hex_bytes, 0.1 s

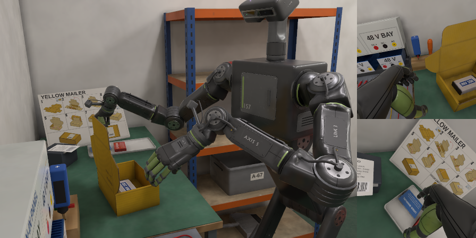R -371 454 1412, -1 100 -3, -62 2 78, 56, tips 14 -2 124, 15 96 125, 6 44 74, -10 40 66, -21 39 59. L -55 383 827, -29 88 37, 86 8 50, 63, tips 14 -8 124, 21 -86 125, 4 -86 125, -13 -87 121, -27 -89 109. Base. Camera 556, -1 27 96, 100 3 0

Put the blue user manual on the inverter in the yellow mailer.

7E68A88077F27EC8E46988067F280080680C8008008008008008008008008008008037FE802800800800571800800800800800800800800800800800800800800800800800800
